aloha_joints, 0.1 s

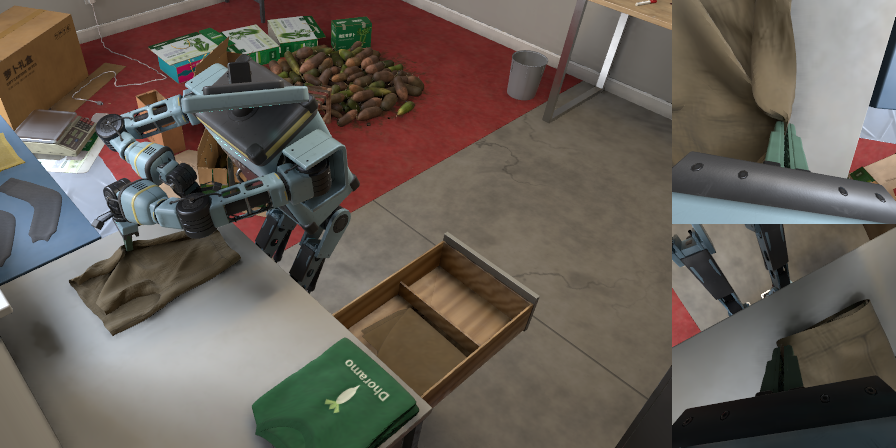R joints 102 33 -102 138 74 -66 -59, 241 -50 210, -21 28 -94, 31 93 21, 3. L joints 109 -14 -99 64 82 -79 71, 487 -146 214, 9 -1 -100, -14 -99 0, 3. Torso joints 413. Base. Camera 913 1281 1558, -50 -54 -68, -75 66 2
[1.897, -0.236, -1.730, 1.109, 1.425, -1.373, 1.232, 0.03, 1.772, 0.579, -1.784, 2.400, 1.299, -1.160, -1.029, 0.03, 0.413, 0.000, 0.000, 0.000]

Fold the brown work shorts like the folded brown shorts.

[1.891, -0.253, -1.730, 1.076, 1.424, -1.369, 1.209, 0.00, 1.714, 0.704, -1.787, 2.446, 1.211, -1.034, -1.124, 0.00, 0.412, 0.000, 0.000, 0.000]
